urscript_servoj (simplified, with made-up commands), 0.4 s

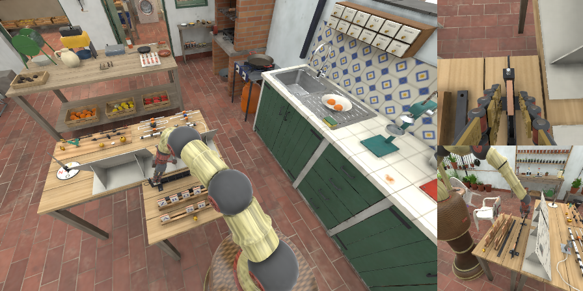R joints -11 54 29 60 42 37 -106, 731 249 108, 5 42 -91, 99 -11 0, 26. Torso joints 415. Base. Camera 51 159 1102, 57 -30 -77, -46 -89 0
servoj([-0.1903, 0.9356, 0.5058, 1.0416, 0.7305, 0.6462, -1.8586])
rq_move(204)
set_torso([0.415])
set_base([0.000, 0.000, 0.0000])

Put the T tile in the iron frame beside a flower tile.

servoj([-0.1860, 0.8437, 0.5101, 1.1033, 0.7086, 0.6668, -1.8351])
set_base([0.000, 0.000, 0.0001])
